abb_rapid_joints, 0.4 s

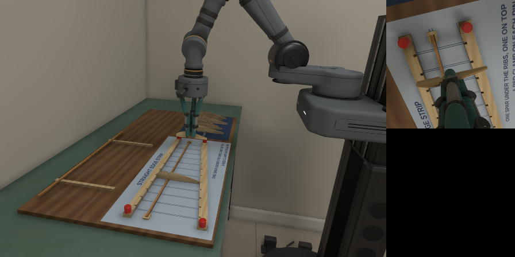R joints 9 -21 32 126 -7 25 66, 510 34 876, 0 0 -100, -87 -50 0, 7. Torso joints 771. Base. Camera 331 941 1224, 18 -92 -34, -98 -20 4
MoveAbsJ [9.4,-21.2,31.8,126.2,-7.2,25.3,66.1], vmax, fine, tool0;
g_MoveTo 7.3;
Set_torso [771.1];
Set_base [0.0,0.0,0.0];

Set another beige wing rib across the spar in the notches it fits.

MoveAbsJ [1.4,-22.5,36.3,122.8,-6.1,24.0,75.0], vmax, fine, tool0;
g_MoveTo 5.2;
